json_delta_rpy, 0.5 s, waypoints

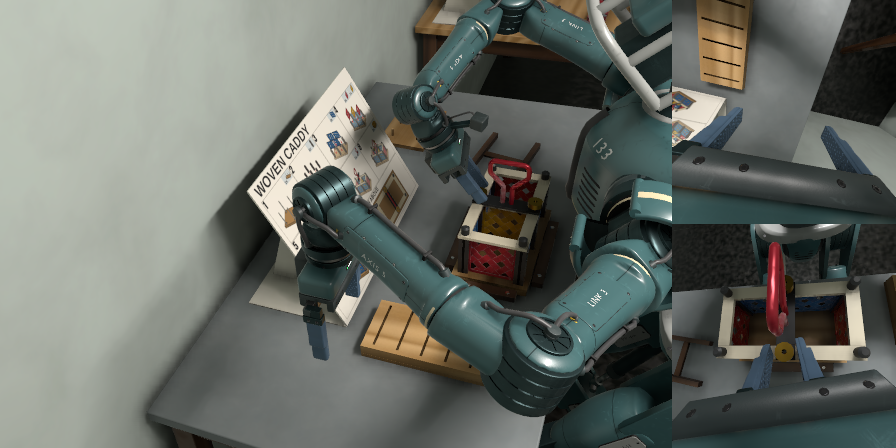R 319 -51 127, -56 -9 -83, -17 99 0, 33. L 418 398 214, 0 0 -100, 0 100 0, 110. Base. Camera 116 1028 954, 32 -70 -63, -93 -36 -8

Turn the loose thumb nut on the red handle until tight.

{"right": {"position": {"x": -1.3, "y": 0.8, "z": -0.4}, "rotation": {"roll": -0.4, "pitch": -0.3, "yaw": 55.1}}, "left": {"position": {"x": -0.1, "y": 0.0, "z": 0.2}}, "base": {"forward": 0.1, "left": 0.0, "turn_left": 0.0}}
